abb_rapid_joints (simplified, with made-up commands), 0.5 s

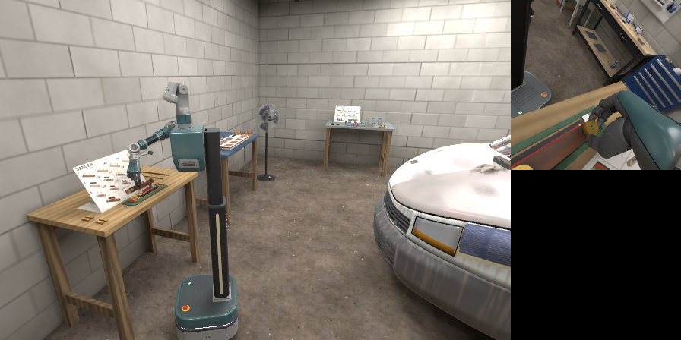R joints 85 74 -106 108 121 -59 -79, 399 -230 111, -1 1 -100, -13 99 1, 17, tips 14 31 124, 24 64 125, 5 61 125, -10 40 60, -21 40 54. Torso joints 786. Base. Camera -141 1486 768, -12 -94 -33, -99 12 0
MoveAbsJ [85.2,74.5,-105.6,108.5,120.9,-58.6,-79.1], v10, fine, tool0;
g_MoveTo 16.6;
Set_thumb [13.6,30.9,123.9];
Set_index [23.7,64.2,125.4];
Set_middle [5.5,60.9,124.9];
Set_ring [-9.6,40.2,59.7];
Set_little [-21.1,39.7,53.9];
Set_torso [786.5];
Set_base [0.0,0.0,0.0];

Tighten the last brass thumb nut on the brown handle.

MoveAbsJ [83.0,86.1,-107.1,125.9,81.3,-34.5,-9.8], v150, fine, tool0;
g_MoveTo 1.5;
Set_thumb [19.6,61.0,111.0];
Set_index [21.5,47.8,119.4];
Set_middle [5.3,47.8,118.6];
Set_ring [-10.1,41.6,57.0];
Set_little [-21.1,40.8,51.6];
Set_base [-0.1,0.0,0.0];
